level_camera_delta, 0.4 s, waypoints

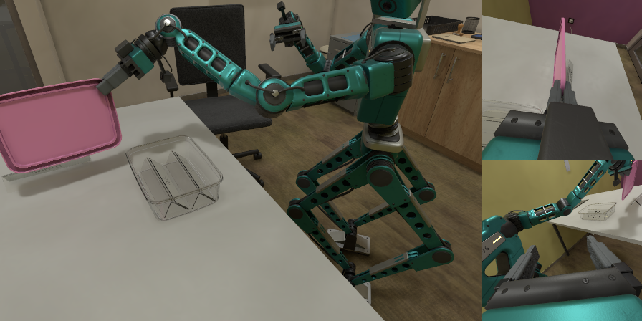R 159 278 1144, -13 15 -98, -97 18 15, 94. L -327 273 729, -75 51 -42, -48 2 88, 8. Camera 498, -1 55 83, 100 1 0

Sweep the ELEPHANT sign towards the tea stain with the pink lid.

R500500500 L490501505493500494492
